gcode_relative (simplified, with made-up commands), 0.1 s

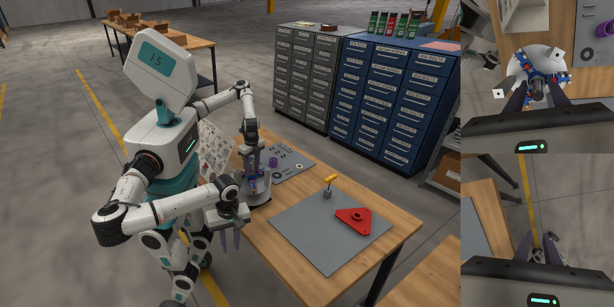R 399 -328 1028, 0 0 -100, -86 -50 0, 30. L 374 175 959, 1 0 -100, 61 79 0, 54. Base. Camera 579 -878 1789, -24 80 -56, 97 25 -5

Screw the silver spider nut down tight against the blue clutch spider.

T2 G91 G1 X0.0 Y0.0 Z0.0 A-0.3 B0.0 C12.3 S54.1
